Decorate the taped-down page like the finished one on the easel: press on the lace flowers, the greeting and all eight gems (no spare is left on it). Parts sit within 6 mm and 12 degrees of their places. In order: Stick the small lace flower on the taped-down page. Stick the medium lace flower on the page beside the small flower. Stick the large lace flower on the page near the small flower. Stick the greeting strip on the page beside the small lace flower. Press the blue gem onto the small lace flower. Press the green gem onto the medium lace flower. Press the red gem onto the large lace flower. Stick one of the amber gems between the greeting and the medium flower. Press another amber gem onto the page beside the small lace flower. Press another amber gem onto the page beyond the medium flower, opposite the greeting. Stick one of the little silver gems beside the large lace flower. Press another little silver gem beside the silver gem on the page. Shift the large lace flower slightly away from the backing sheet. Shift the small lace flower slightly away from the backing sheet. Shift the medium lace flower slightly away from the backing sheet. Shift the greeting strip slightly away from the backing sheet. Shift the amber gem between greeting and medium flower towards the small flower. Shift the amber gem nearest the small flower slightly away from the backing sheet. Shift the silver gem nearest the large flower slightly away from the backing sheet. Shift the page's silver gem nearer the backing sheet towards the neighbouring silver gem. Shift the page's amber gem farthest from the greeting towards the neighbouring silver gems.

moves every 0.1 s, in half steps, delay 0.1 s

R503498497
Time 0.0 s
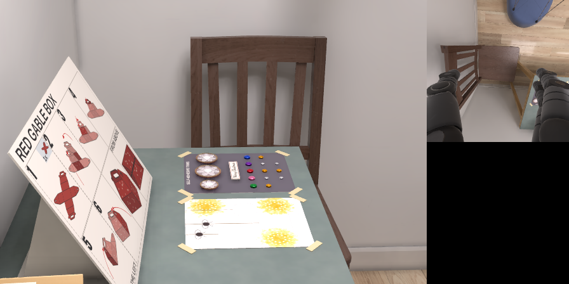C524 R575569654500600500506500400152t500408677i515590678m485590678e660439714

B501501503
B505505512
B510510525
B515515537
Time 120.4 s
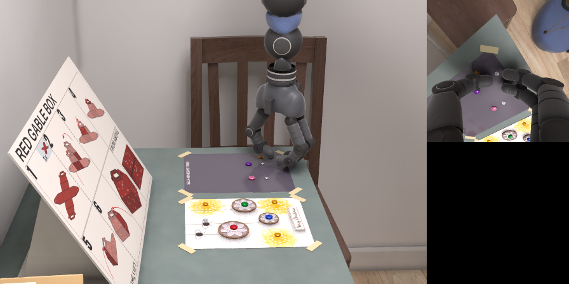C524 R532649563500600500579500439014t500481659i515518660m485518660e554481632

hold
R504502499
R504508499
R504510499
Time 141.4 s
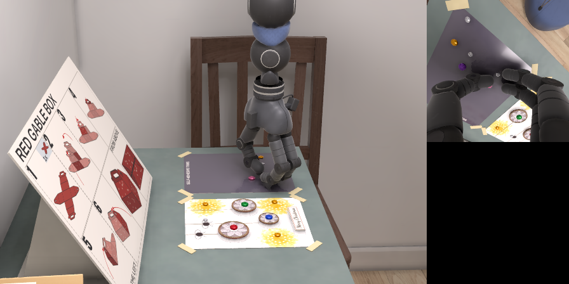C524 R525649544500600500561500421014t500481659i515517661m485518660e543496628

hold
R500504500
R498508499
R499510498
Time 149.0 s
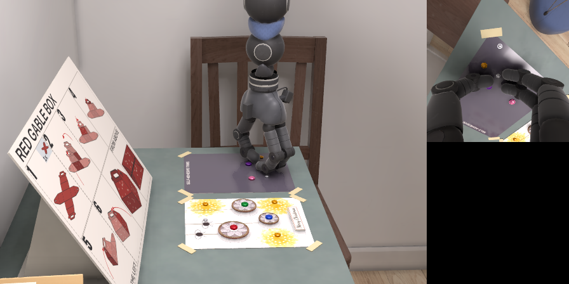C524 R524651561500600500561500421014t500481658i515517660m485517660e551486632

R502496501
R502500499
Rt500501500
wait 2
Rt500505500i500495500m500495500
hold
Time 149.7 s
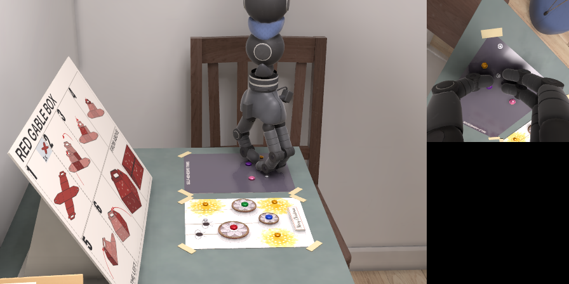C524 R523651561500600500561500421014t500481659i515518660m485518660e551486632

Ri500495500m500495500
Rt500504500i500495500m500495500
Ri500495500m500495500
Rt500504500i500495500m500495500
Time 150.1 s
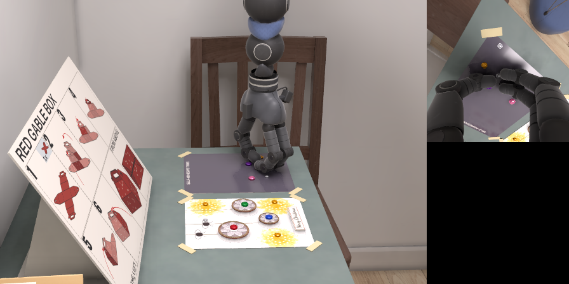C524 R523651561500600500561500421004t500486659i515512660m485512660e551486632

Rt500504500i500500499m500496500
R502500501t500500499i500499499m500500499
Rt500501498i500497498m500500499
Rt500503497i500495497m500499498
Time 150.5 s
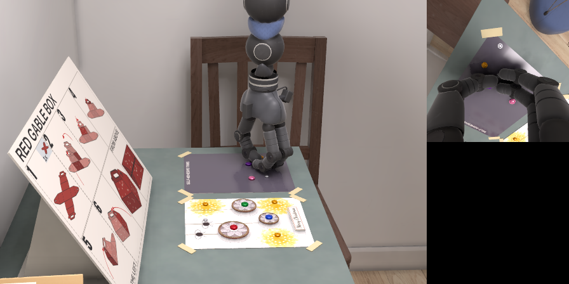C524 R523651561500600500561500421000t500489659i515512660m485508660e551486632

Ri500495498m500498499
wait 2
Rm500499500
R502496501
R502494501
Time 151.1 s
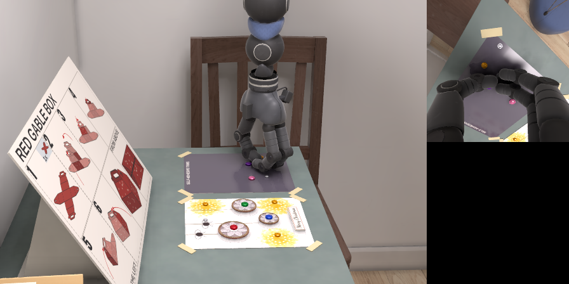C524 R523651561500600500561500421000t500488658i515511660m485506658e551486632

R502494499
R504492499
R504492499
R502488499
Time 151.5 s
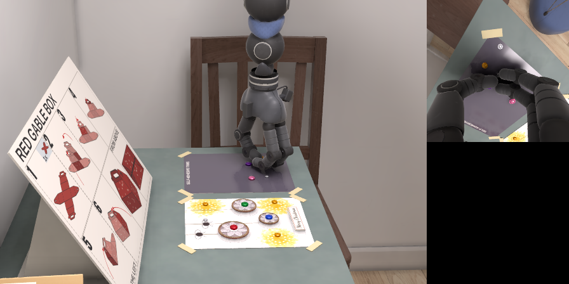C524 R524650561500600500561500421000t500488658i515512660m485506658e551486632

R502486499i500494497
R502482499
R502480499
R502484499
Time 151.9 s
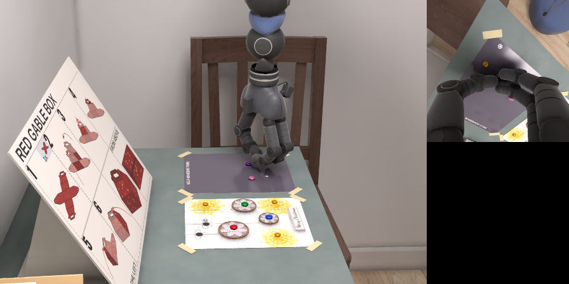C524 R523648561500600500561500421000t500488658i515511660m485506658e552484632

hold
hold
hold
R492492477t500503499
R482486455t500502500i500495498m500501501e475514478
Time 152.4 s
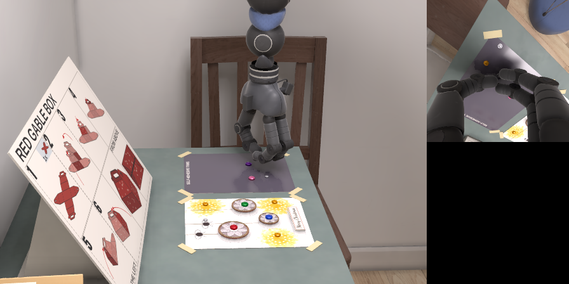C524 R523647561500600500561500421000t500488658i515511660m485506658e553482632

R473486437t500501500e467530476
R468486428i500496498e462540473
R465488424m500501500e460528459
R464488427e461506440
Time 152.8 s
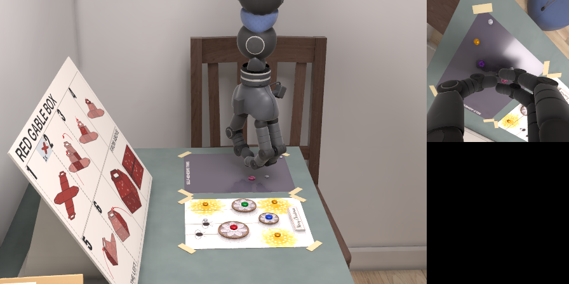C524 R518644549500600500561500421000t500488659i515511660m485507659e546487627

R465488424m500501500
R464490419
R460494413t500501499
R459498409
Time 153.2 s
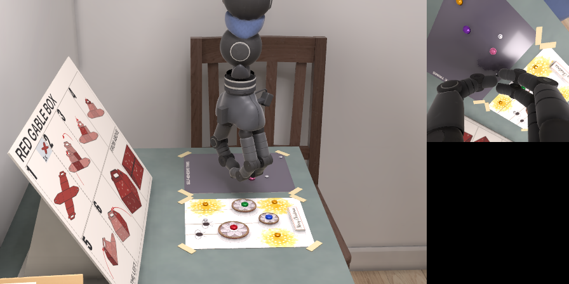C524 R509643532500600501561500421000t500488659i515511660m485507659e538486611

R457500408
R457504408i500498499
R457506408
R460510413
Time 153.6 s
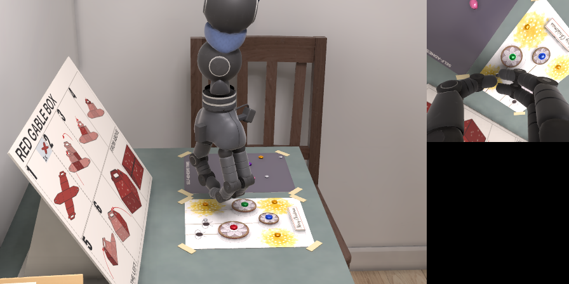C524 R499644513500600501561500421000t500487659i515510660m485508659e530484589

R465514422e474526426
R474516441e477532446
R482518463
R493514483
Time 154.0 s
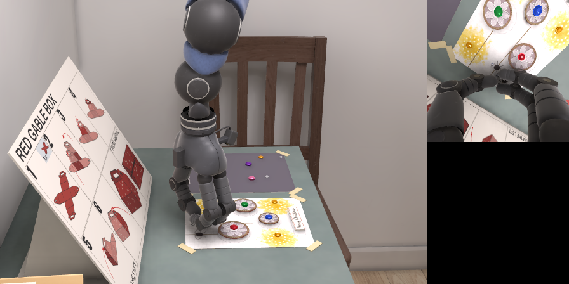C524 R491647496501600501561500421000t500487659i515510660m485508659e525488572

R501508496
R502502499
R502502499
hold
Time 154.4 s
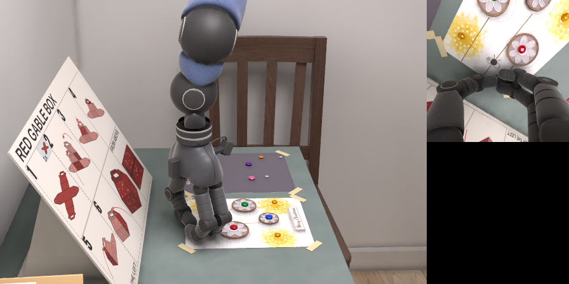C524 R490650494500600500561500421000t500487659i515510660m485508659e523490569

hold
hold
hold
Rt500501500i500499500
Rt500499500i500501500m500501500
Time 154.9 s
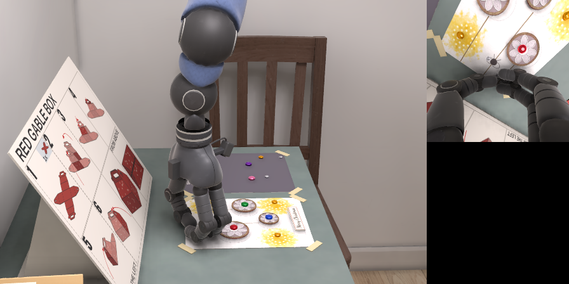C524 R490650493500600500561500421000t500487659i515510660m485508659e523490569

Rt500498500i500502500m500502500
Rt500496500i500504500m500504500
Rt500494500i500507500m500509501
hold
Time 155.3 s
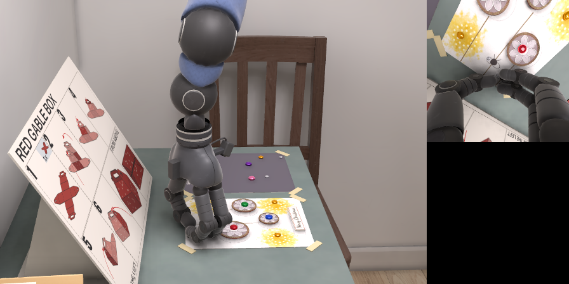C524 R490650493500600500561500421004t500485659i515513660m485510659e523490569

hold
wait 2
Rm500501500
R502490501
R502486501
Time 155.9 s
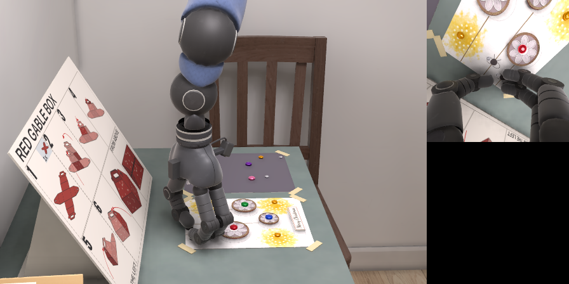C524 R490650493500600500561500421014t500481659i515518660m485517660e523490569

R489488507
R477494514
R480502511
R493510504
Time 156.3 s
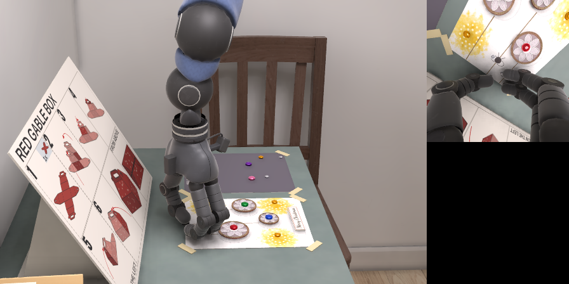C524 R487649495500600500561500421015t500480659i515518660m485518660e524489570

R502510499
hold
hold
hold
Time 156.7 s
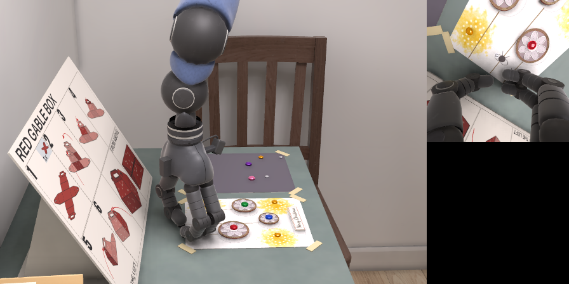C524 R486650495500600500561500421014t500480659i515517658m485518660e523490570

R502492501i500502503
R505480503
R519470507501506502500
R534462512500512500500t500496500i500503500m500504500
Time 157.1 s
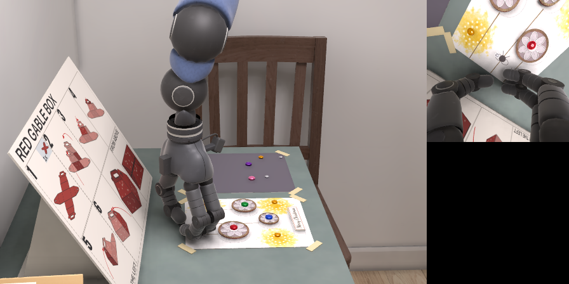C524 R486649496500600500561500421015t500480659i515518661m485518660e524490571

R553450519500518500500t500488501i500511499m500512500
R564442524500522500500t500482503i500519505m500520506
R569438525502524499500t500482511i500521515m500521516
R569438525502524499500t500476516i500526516m500526516
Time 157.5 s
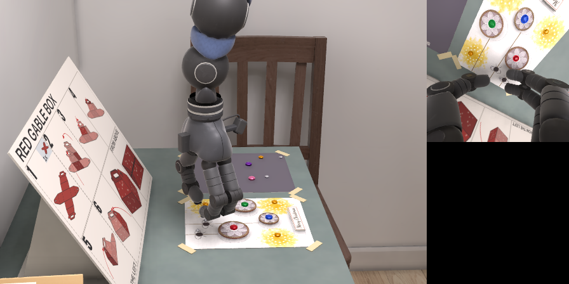C524 R496639499500600499551500414035t500470660i515528662m485528661e528485581

R570438523502524499500t500471514i500527511m500527511
R569440525501524498500t500469507i500527504m500527504
R564444522501524498500t500471502i500529501m500529501
R557448520502522499500t500475500i500523501m500523501
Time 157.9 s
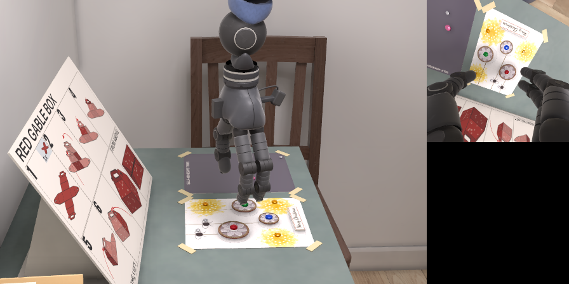C524 R510627504499600500535500406100t500438677i515560678m485560678e533479593

R543460515502516499500t500482500i500520500m500520500
R530474511501510498500i500512499m500512499
R516486504t500496500
R506494500t500497499
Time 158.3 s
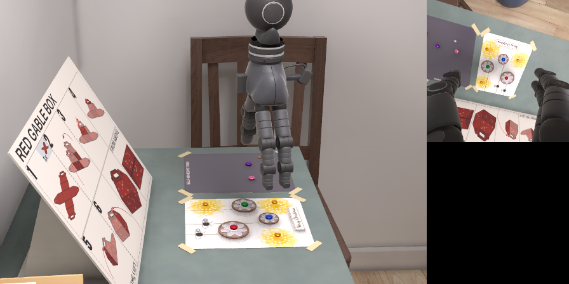C524 R520619508500600500523500403152t500411677i515588679m485588678e537477600

R502496499500500500500
Ri500501500m500501500
Rt500504500i500496500m500496500
R501500498t500512500i500488500m500488500
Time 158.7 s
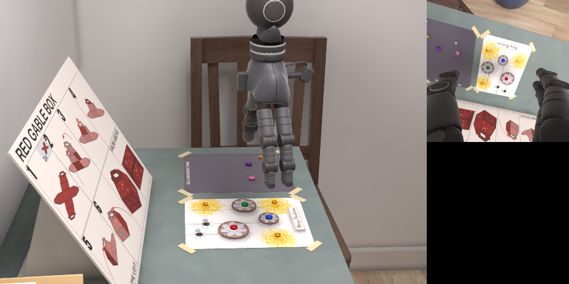C524 R520618508500600500522500402152t500408677i515590678m485590678e538477601

R499504496t500512500i500488500m500488500
R498508494t500510500i500489500m500489500
R498508492t500507500i500489500m500489500
R496508493t500506500i500489500m500489500
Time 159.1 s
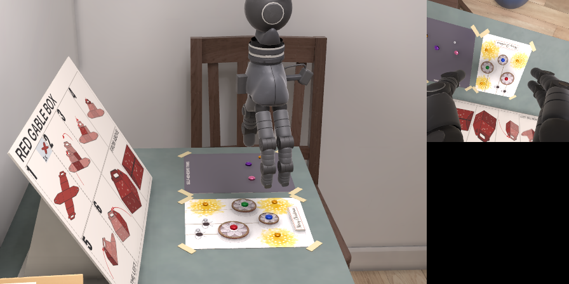C524 R519620507500600500522500402133t500421677i515577678m485577678e537477599

R496508493t500506500i500489500m500489500
R496510493t500506500i500489500m500489500
R496510493t500507500i500489500m500489500
R496510493t500508500i500489500m500488500
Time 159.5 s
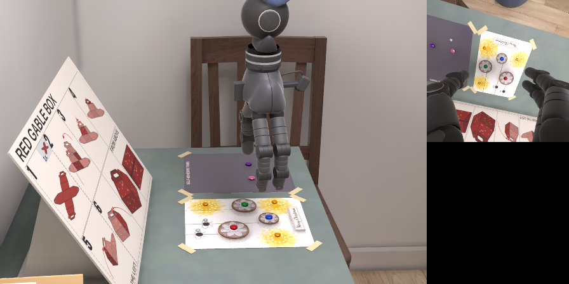C524 R518622506500600500522500403112t500429677i515564678m485564678e536478597

R496508493t500509500i500489500m500488500
R496508493t500509499i500488498m500488497
R496510493t500509499i500488493m500488492
R496510493t500509500i500488488m500488487
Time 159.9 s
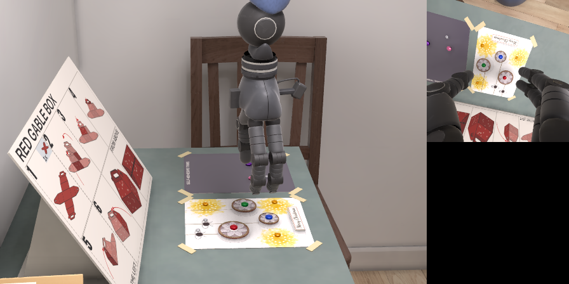C524 R516625504500600500522500403088t500439677i515550678m485549678e534478594

R496508493t500509500i500494492m500495492
R496508493t500511495i500496493m500497494
R496508493t500512490i500498496m500499497
R496510493t500511489i500500499m500500499
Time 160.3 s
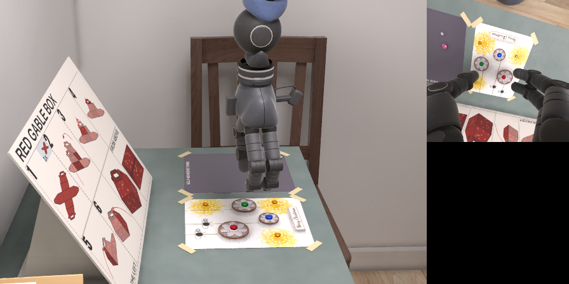C524 R515627503500600500522500402065t500450676i515539667m485539667e533480591

R496510493t500504500i500499499m500498499
R496508493t500498501i500500499m500500499
R496508493t500501496
R496508493t500502497i500499499m500499499
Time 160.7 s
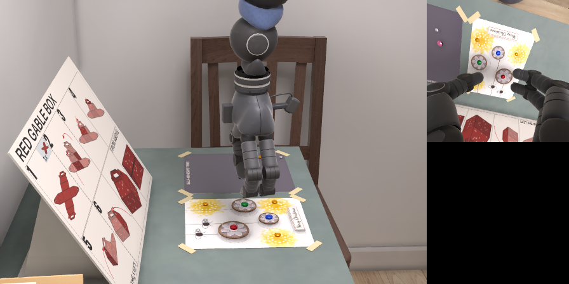C524 R513630501500600500522500403055t500459670i515537665m485537664e531481589

R496510493t500502498
R496510493t500501497i500501500m500500501
R496510493i500501500m500501500
R496508493
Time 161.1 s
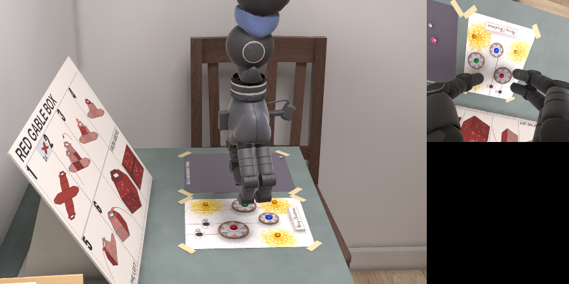C524 R512633500500600500522500403053t500461665i515536664m485536664e530482586

R496508493
R496508493
R496510493
R498510492
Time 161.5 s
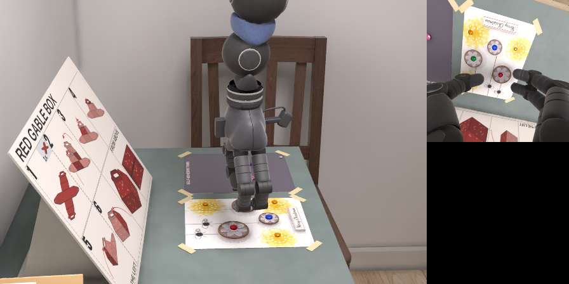C524 R510635498500600500522500402053t500462663i515537664m485537664e529483583

R496508493
R496508493
R496508493
R496510493
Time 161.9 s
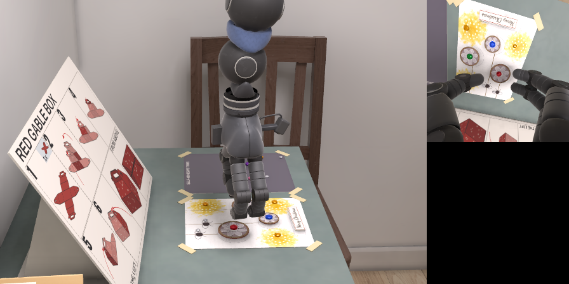C524 R509638496500600500522500403053t500462663i515537664m485537664e528484581

R496508493
R496508493
R498506494
R499504496
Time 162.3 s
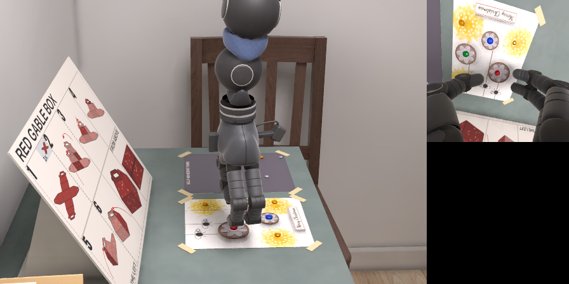C524 R507641495500600500522500403053t500462663i515537664m485537664e527485578

R499502498
R499508498
R502514499
R502516499
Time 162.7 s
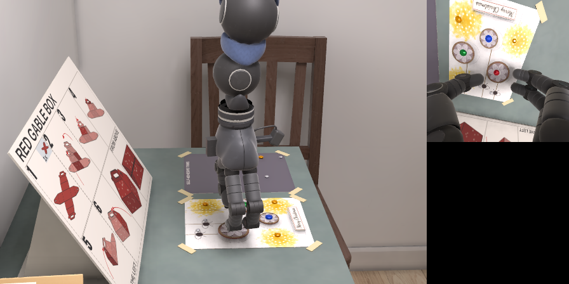C524 R507643494500600500522500403053t500462663i515537664m485537664e526486577

R504514499
R504508501
hold
hold
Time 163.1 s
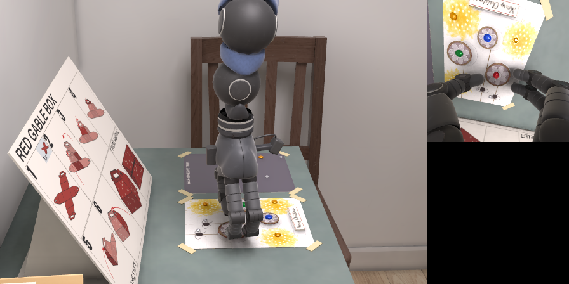C524 R507646494500600500522500403053t500462663i515537664m485537664e525488576

hold
R502504499
R502512499
R502514499
